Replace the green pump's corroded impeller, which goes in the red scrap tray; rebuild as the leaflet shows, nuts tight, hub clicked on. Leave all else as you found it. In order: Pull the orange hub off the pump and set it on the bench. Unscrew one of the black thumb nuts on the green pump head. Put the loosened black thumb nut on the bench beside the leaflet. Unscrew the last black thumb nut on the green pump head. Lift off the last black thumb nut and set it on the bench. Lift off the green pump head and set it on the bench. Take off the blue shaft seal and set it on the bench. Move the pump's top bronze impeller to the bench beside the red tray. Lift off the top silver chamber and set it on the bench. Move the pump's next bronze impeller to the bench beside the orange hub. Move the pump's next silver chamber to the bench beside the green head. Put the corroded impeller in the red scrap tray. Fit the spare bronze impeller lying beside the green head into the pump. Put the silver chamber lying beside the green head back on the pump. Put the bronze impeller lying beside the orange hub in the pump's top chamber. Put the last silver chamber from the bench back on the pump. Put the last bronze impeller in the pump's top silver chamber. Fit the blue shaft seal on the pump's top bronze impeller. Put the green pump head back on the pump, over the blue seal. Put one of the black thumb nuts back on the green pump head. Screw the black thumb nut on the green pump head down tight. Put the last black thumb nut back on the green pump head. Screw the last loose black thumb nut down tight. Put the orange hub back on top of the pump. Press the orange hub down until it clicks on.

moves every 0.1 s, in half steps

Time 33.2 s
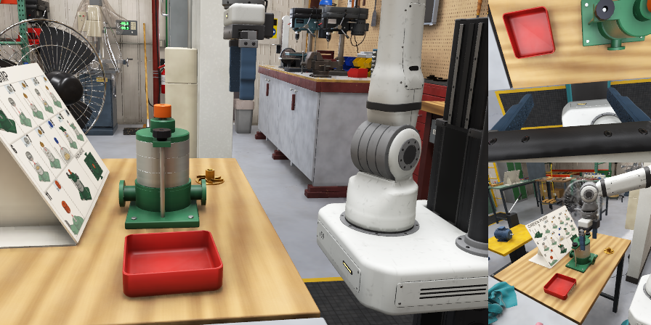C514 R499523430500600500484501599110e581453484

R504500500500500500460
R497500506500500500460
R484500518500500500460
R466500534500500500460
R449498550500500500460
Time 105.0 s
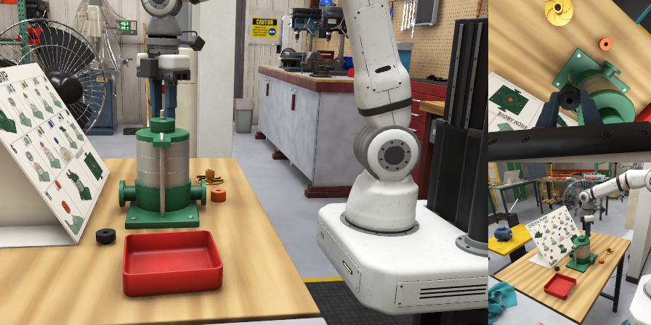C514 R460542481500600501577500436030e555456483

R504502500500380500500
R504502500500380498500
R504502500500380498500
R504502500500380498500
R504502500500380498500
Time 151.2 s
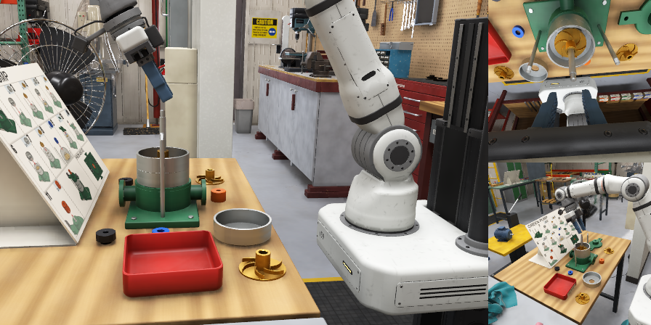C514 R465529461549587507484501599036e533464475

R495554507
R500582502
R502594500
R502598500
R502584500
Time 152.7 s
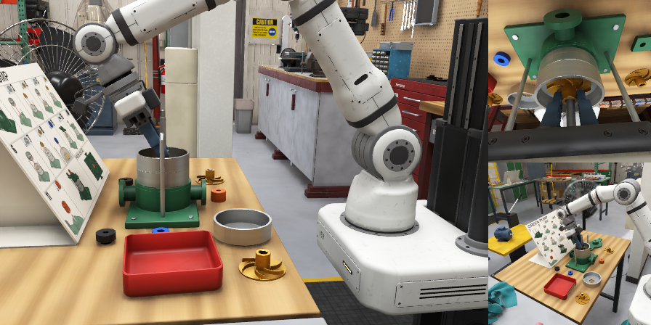C514 R464556462549587508484500599021e526469474

hold
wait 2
R504480500
R504456500
R502430500
R504416500
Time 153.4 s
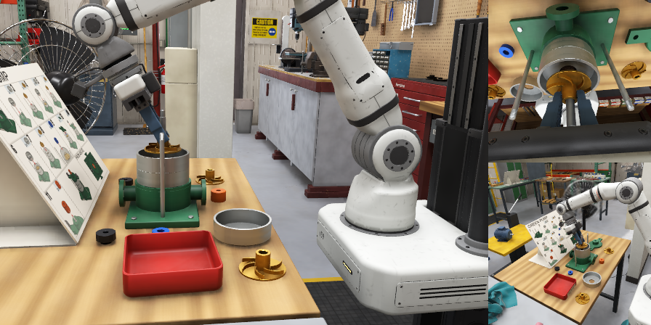C514 R464547462549587508484500599021e528467474

R502408500
R504406500
R504410500
R508416501500496500500
R516440502500488500500
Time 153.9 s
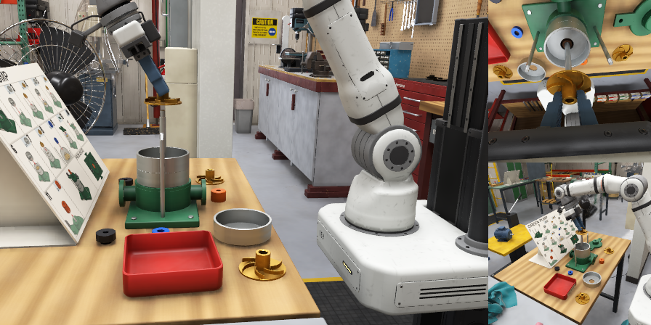C514 R464526462549587508483500599021e532465475

R529466503500480500500
R540494501500470498500
R548506500500462500500
R550514500500460500500
R550516500500460500500
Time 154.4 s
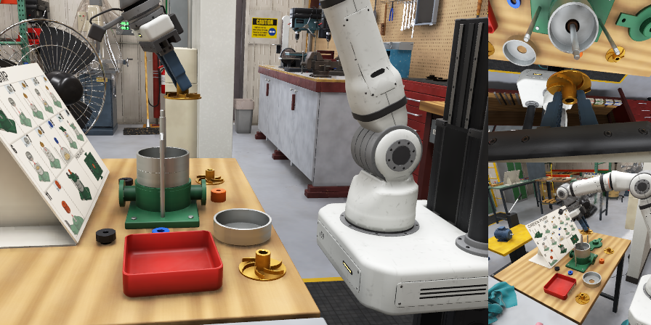C514 R474524462545587522455500590021e542460474

R551516502500458500500
R550516500500458500500
R550514500500458500500
R550516500500460500500
R550518500500460500500
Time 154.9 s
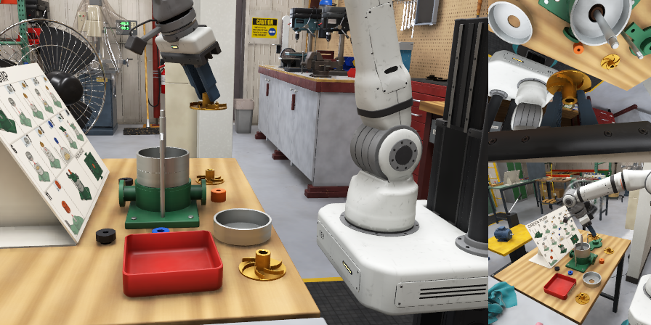C514 R485528462535587535429500570021e556456474

R550520500500460500500
R548532498500460500500
R546548499500460500500
R544572497500462500500
R540590497500466500500
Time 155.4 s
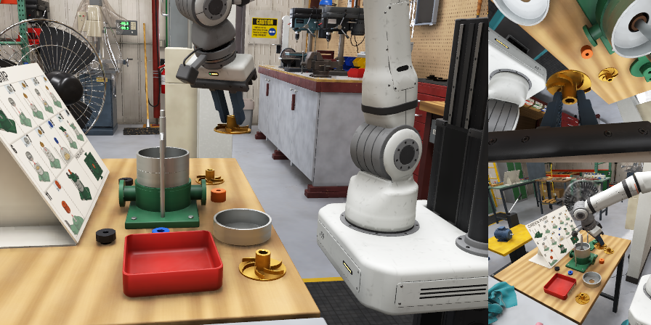C514 R497541462520587546408500539021e567454477

R532604498500474500500
R524608499500482500500
R514612498500490500500
R510610499500494500500
R506600499
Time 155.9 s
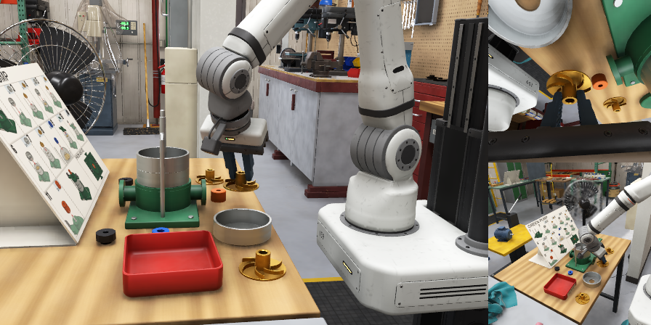C514 R501565462514586548404500528021e561455472

R504586500
R502560500
R502536500
R504514500
hold
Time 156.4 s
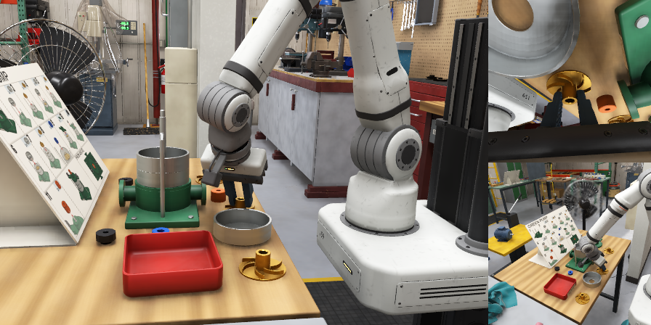C514 R501579462514586548404500528021e552458467

hold
R504504500498500500515
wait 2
R502504500500500500500
hold
R502498500
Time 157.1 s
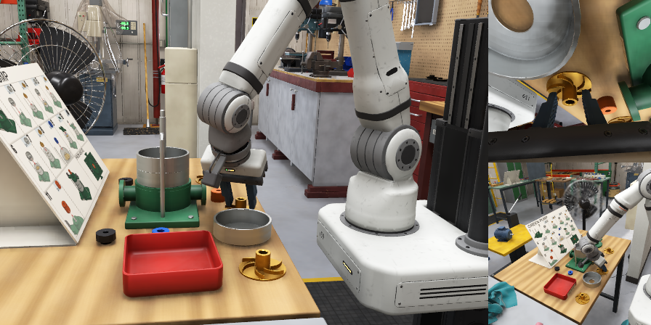C514 R501579462514587548404500528036e552458467

R502488500
R502468500
R502440500
R502414500500502500500
R498398500500506500540
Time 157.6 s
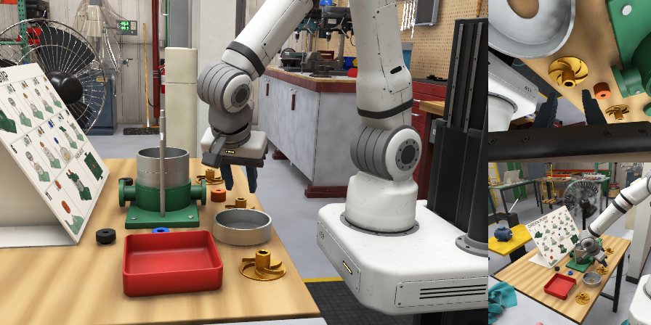C514 R501571462514587548404500528036e559456471

R490394501500510500540
R482398502500518500540
R472404503502528500540
R464420502502536500540
R460444503502538500540
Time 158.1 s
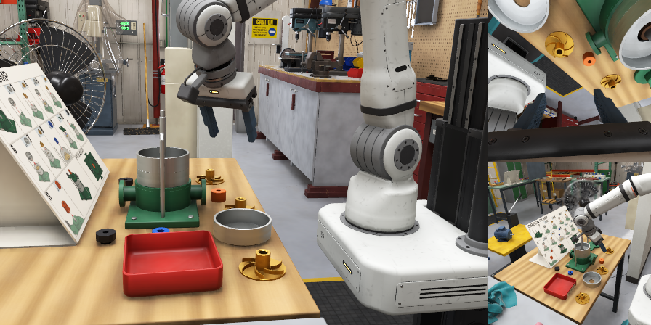C514 R495544462522587544411500545075e564454475

R458464503500540500533
R458474503500540500500
R456478501500540500500
R458480501502540500500
R458480501502540500500
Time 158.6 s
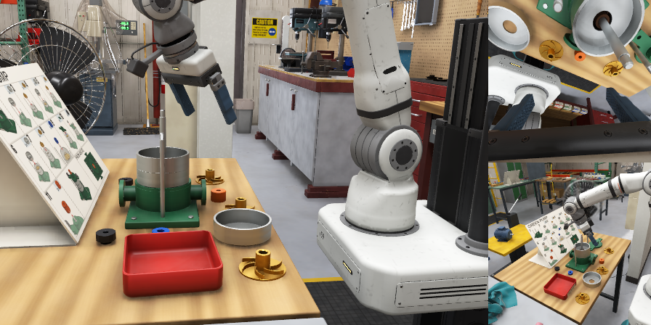C514 R484536462536587534431500572108e552457473

R458480501500540500500
R458480499500540500500
R456480499500540502500
R456480499500540502500
R458480501500540500500
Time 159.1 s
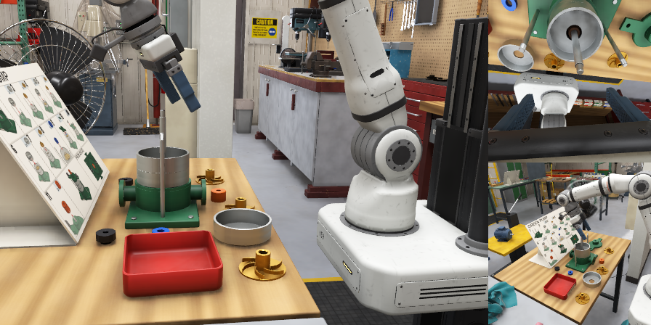C514 R473531462545587521457500590108e540461473

R460482501500536500500
R464486500500532500500
R476502499500524500500
R488530499500514500500
R496564498
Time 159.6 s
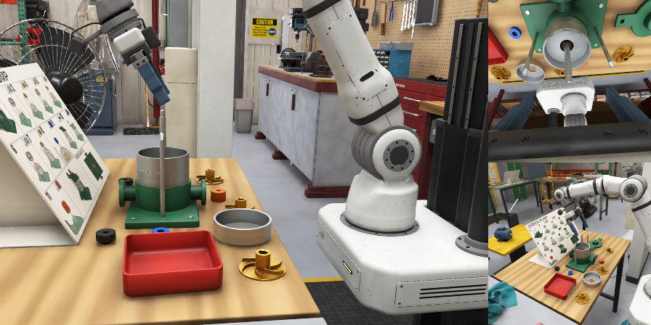C514 R464529462550586509483500599108e532465474

R502588500
R504600502
R504602502
R502586502
R502564500
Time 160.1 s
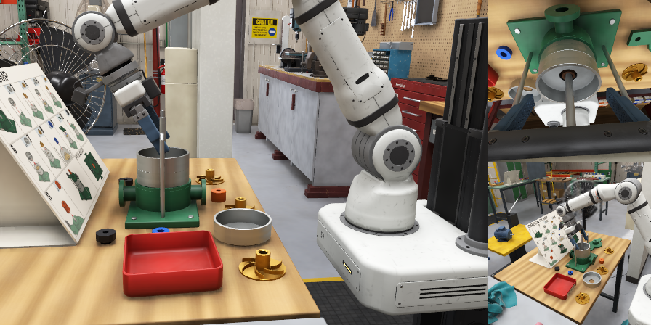C514 R464553462550586508484500599108e526468474

R502536500
R504516500
hold
hold
R502500500500500500460
R502500500500500500460
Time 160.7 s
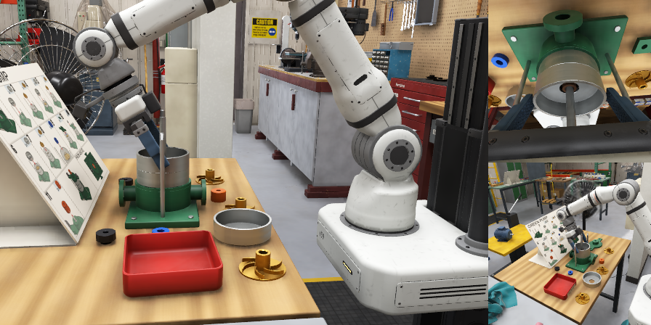C514 R464558462550586508484500599108e525469473

R502500502500500500460
R504500502500500502460
R504500502500500502490
R504500502500500500490
R502500500500500500490
hold
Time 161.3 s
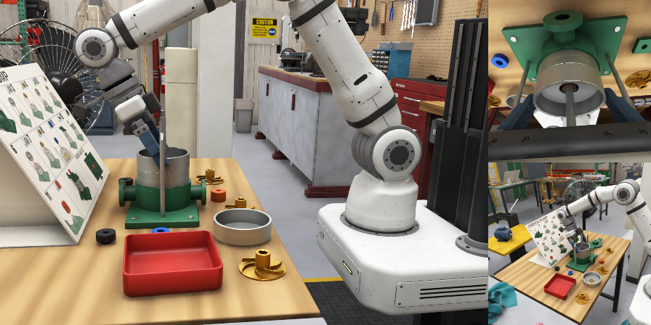C514 R464558462549587508484500599100e525469473

hold
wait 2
R502480500
R504458500
R504432500
R502414502
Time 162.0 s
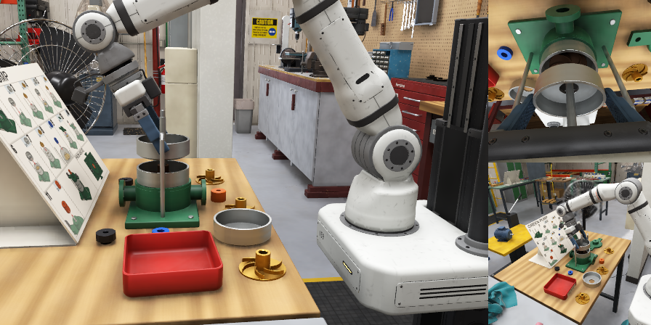C514 R464551462549587508484500599100e527468474

R502408502
R502408502
R504410500
R504414500
R505420505
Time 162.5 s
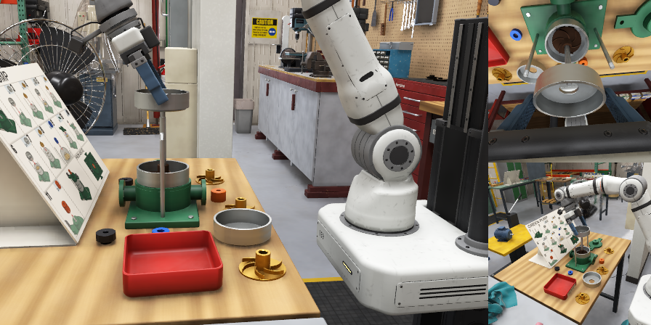C514 R464527462549587508484500599100e532465474

R506430513
R506460534
R508492555
R509520581
R511536597
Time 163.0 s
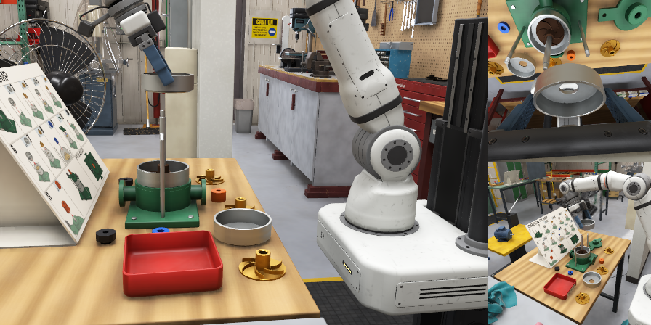C514 R464523474549587508484500599100e534464478

R510546606
R511548609
R511546609
R513546609
R512546607
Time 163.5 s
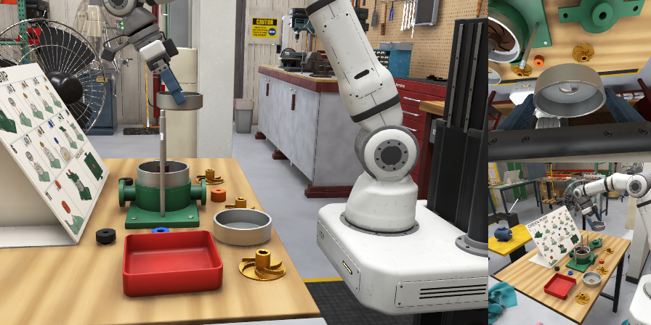C514 R467535501549587508484500599100e535463487

R511548608
R511548609
R511548609
R512550607
R510554602
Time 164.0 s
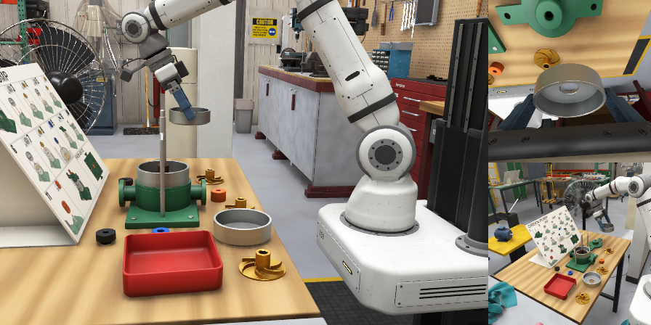C514 R469547528549587508484500599100e531466497

R509566592
R507578580
R507592562
R505598544
R503594524
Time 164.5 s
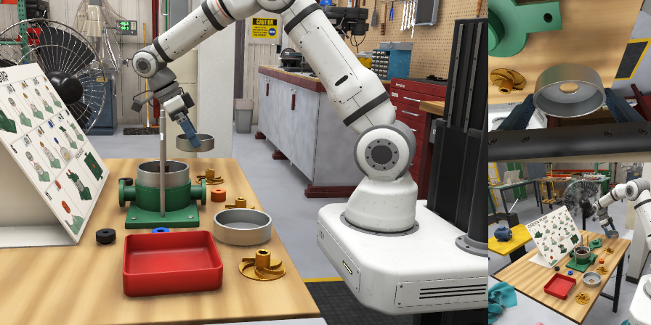C514 R470569544549587508484500599100e524473507

R501580512
R502554504500500500500
R502532500
R502512500
hold
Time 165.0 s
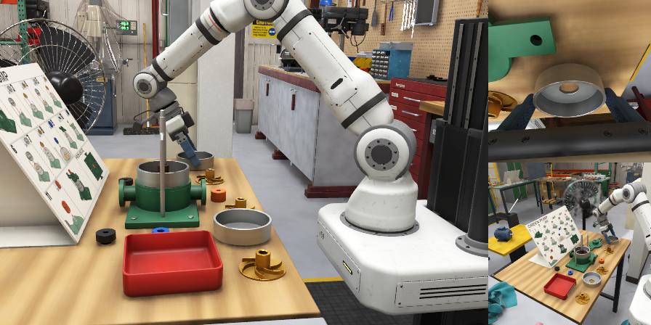C514 R470579545549587508484500599100e519478510

hold
R504504500500500500510
hold
hold
hold
R502488502
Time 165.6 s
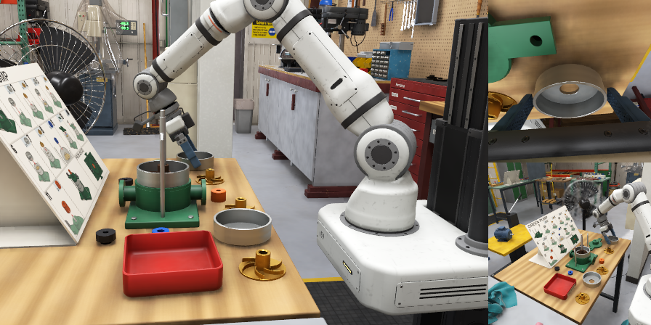C514 R470579545549587508484500599110e519478510

R502468502
R502442498
R503418494
R502404480500500500460
R499404460500500500460
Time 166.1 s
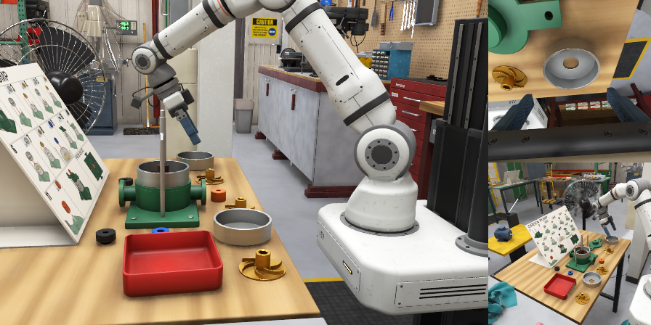C514 R470564543549587508484500599110e524473507

R499416436500500500460
R496432416
R495444402500500500460
R494450394500500500460
R495454392498500500460
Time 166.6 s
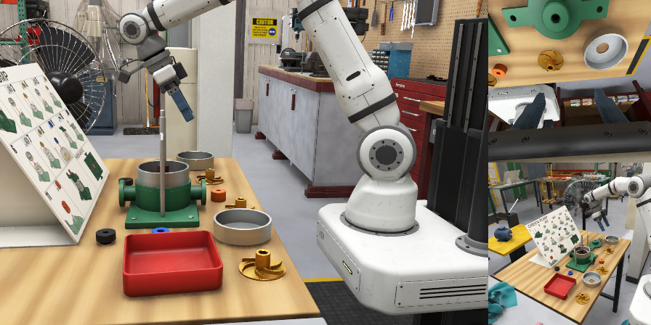C514 R468545520549587509484499599068e531466496

R496454394498500498463
R494454394
R494454394500502500500
R493454392
R496454394
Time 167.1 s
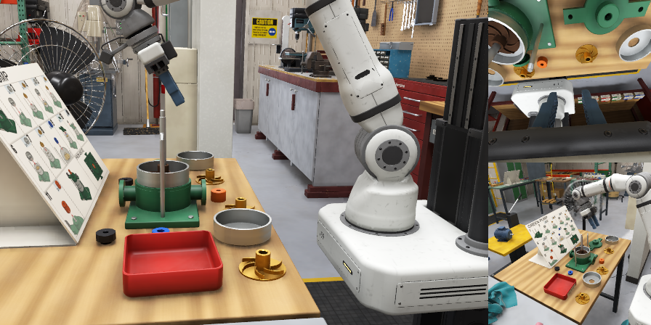C514 R466533493549587508484499599036e534463486

R494456394
R496456394
R494460398
R495468406
R497492424
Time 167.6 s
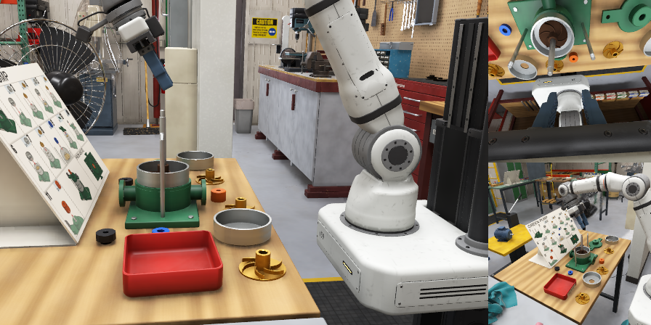C514 R464524470549587509484499599036e534464477

R500524446498500500500
R501560470
R501588488
R502602498
R502606502
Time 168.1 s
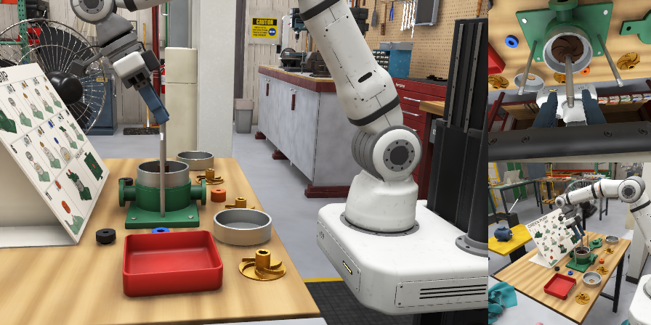C514 R464542462550587508484500599036e530466474

R502604502
R502600502
R504584502
R504562502
R504536500
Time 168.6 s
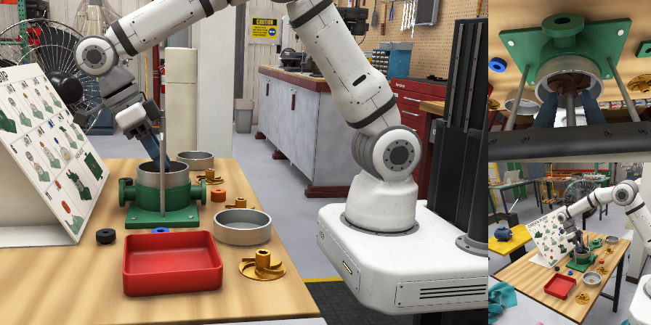C514 R464561462550586508484500599036e524470473

hold
R502502500
hold
R502500502500500500464
hold
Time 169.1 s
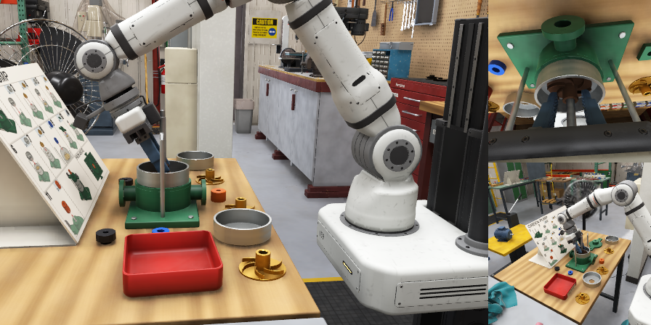C514 R464563462549587508484500599030e523470473

hold
hold
hold
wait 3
R502482500
R502460500
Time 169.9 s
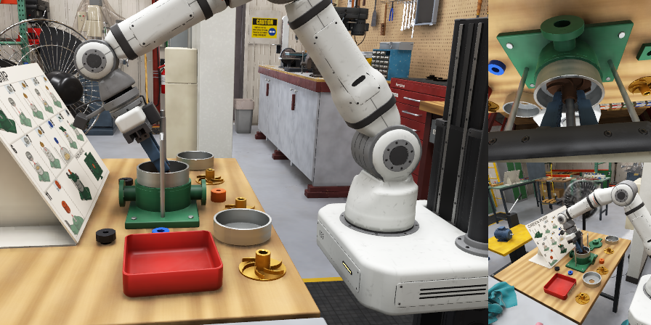C514 R464563462550587508484500599021e523470473

R502428500
R502410500
R500394500
R500396500
R502406500
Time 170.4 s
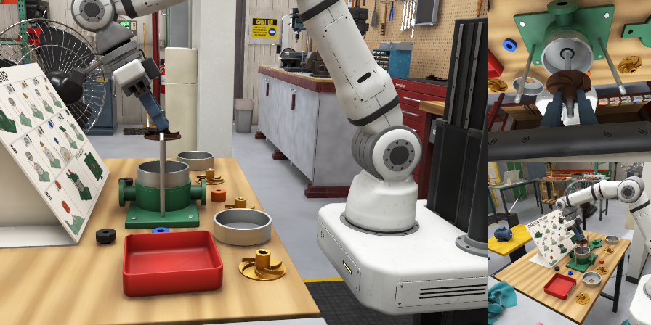C514 R464540462549587508484500599021e529466474

R502414500
R502414500
R504424500
R507444491
R510470479
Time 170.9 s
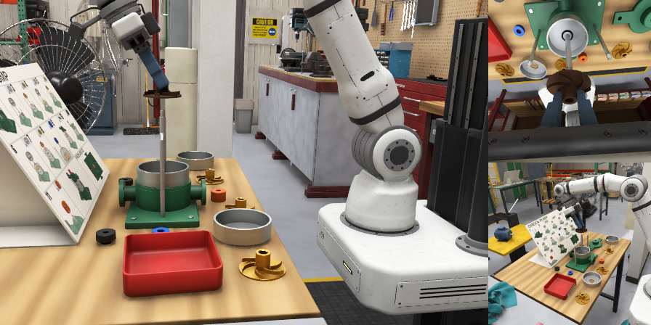C514 R464522461549587508484500599021e532465475

R513502454
R518524429
R524538409
R524540398
R526540394
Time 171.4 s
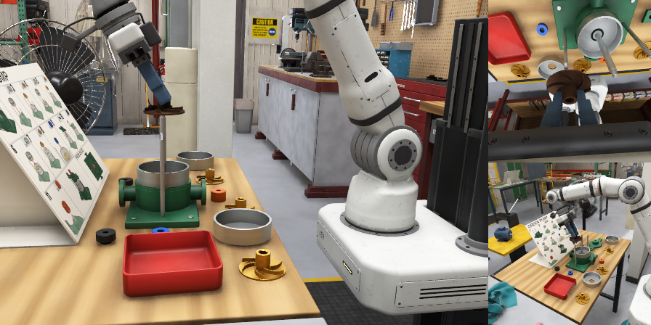C514 R468528444549587508484500599021e533465468

R526542394
R526542394
R526542394
R526544394
R524552398
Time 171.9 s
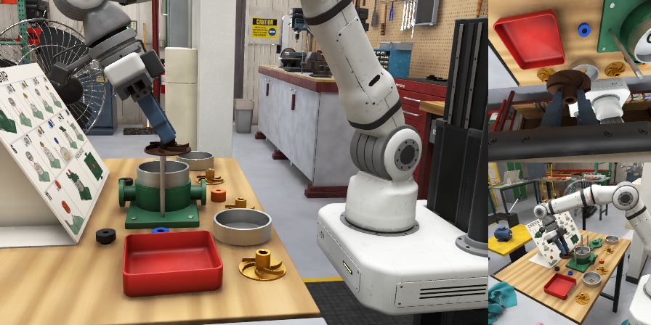C514 R474538417549586508484500599021e531469457

R522566409
R519580423
R515592442
R511596460
R508582479
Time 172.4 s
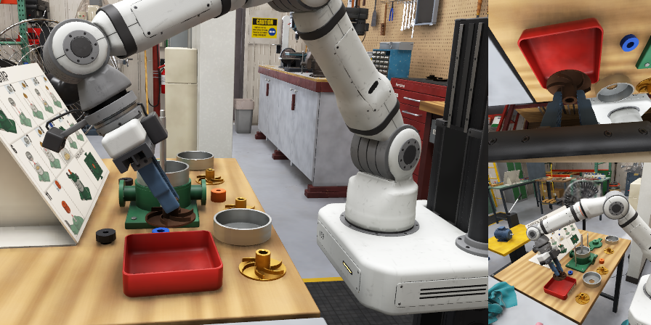C514 R478561399550586508484500599021e526476446

R505562493
R502532500
hold
hold
hold
hold
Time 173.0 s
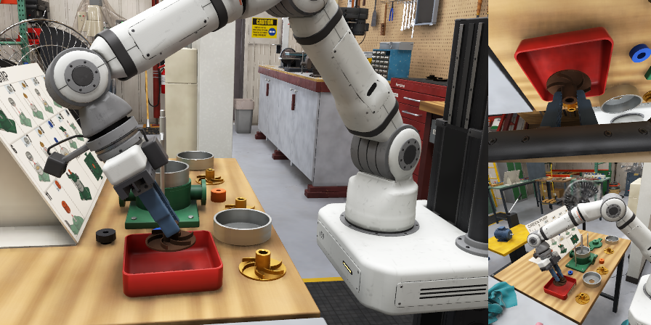C514 R478567398550587508484500599021e524478445

R504516502
R504534500
R502550500
R502552500
R502540502
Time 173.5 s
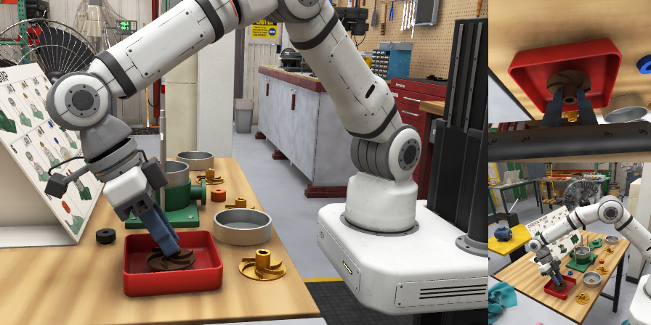C514 R478575398550586508484500599021e522481443

R504526502
R502512500
hold
hold
R502506500500500500515
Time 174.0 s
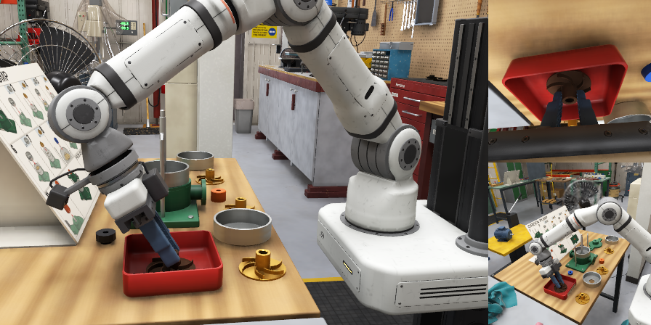C514 R478578398550586508484500599021e521482442

hold
hold
hold
hold
hold
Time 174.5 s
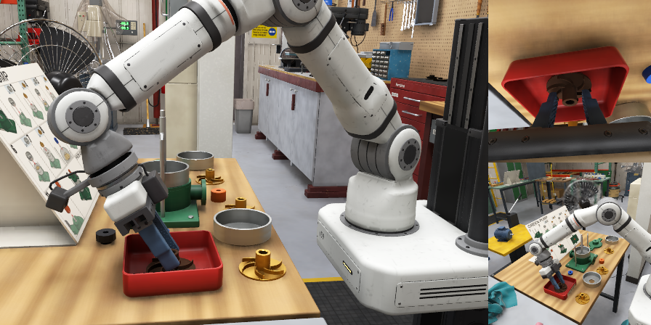C514 R478578398550586508484500599036e521482442

R504488502
R504466502
R504438502
R503416506
R504402516
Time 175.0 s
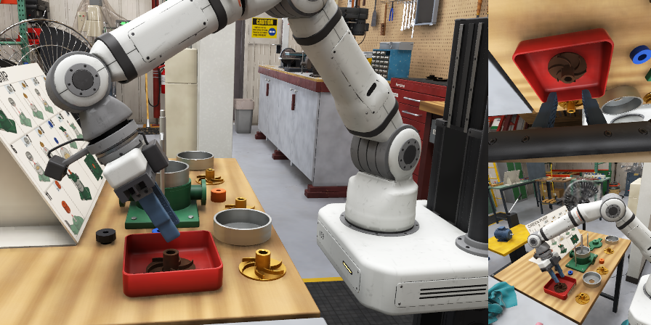C514 R478568398550586508484500599036e524478444

R503398530
R506406548
R506418568
R508434588
R510454602500500500500
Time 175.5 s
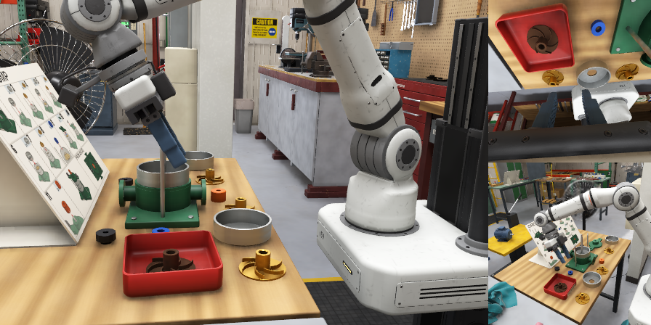C514 R479544414549587507484500599036e532469455

R509472610
R507486616
R508492618
R510494620
R510494618
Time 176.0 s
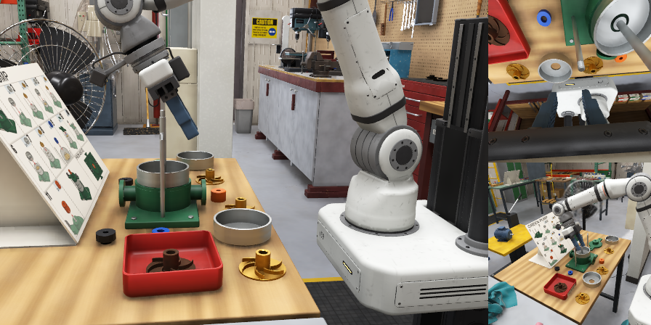C514 R480541443550587507485501599036e540462468

R508496618
R508496618
R508496620
R508494620
R508496620
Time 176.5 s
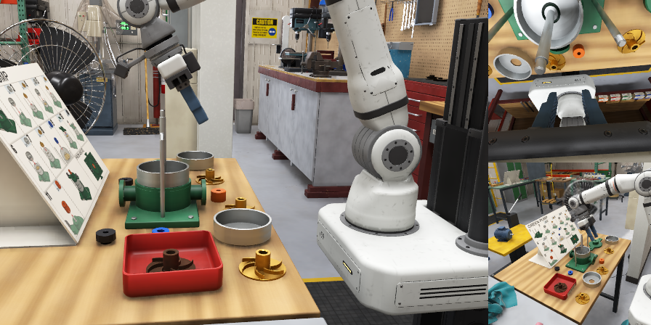C514 R481540470550587507485501599036e546459478

R508502618
R508510618
R505524616
R505542610
R505564598
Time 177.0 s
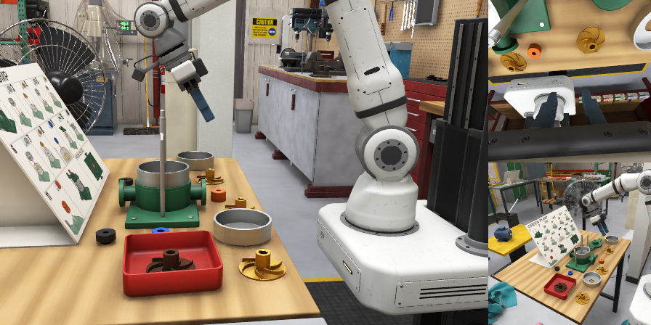C514 R482545501550587507485501599036e546459486

R506584582
R503598562
R503606542
R503598522
R503578510
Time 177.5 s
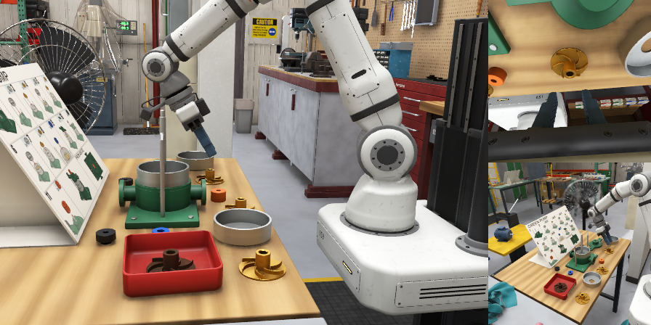C514 R483568513550586507484501599036e536463492

R502550504
R502522502
hold
R502500500
hold
hold
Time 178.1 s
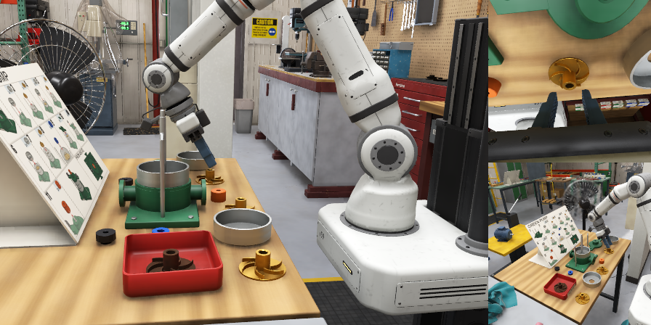C514 R482572513549587508484500599036e533465493

hold
R502514502
R502528502
R502534502
R502530500
R502518500
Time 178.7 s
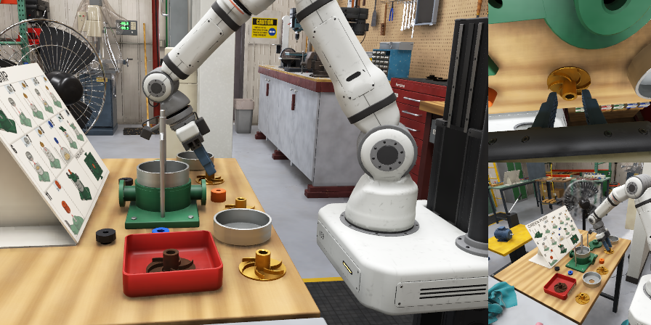C514 R482578513549587508484500599036e530467494

hold
hold
R502500502500500500464
R502502502
hold
